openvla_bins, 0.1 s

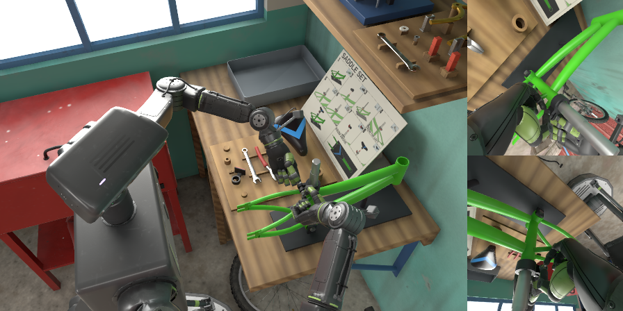R 195 106 1100, -31 -62 72, -18 78 60, 2, tips 18 33 106, 19 58 108, 7 43 67, -10 40 60, -21 40 54. L 189 87 1118, 29 78 -55, -33 -46 -82, 2, tips 18 -34 106, 18 -58 108, 6 -44 68, -10 -42 60, -21 -41 55. Base. Camera 1898, -5 -65 -75

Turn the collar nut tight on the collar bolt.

128 128 127 115 97 155 0 128 128 128 128 128 128 128 128 127 128 129 127 128 129 126 128 128 128 128 128 128 0 128 128 128 128 128 128 128 128 128 128 128 128 128 128 128 128 128 128
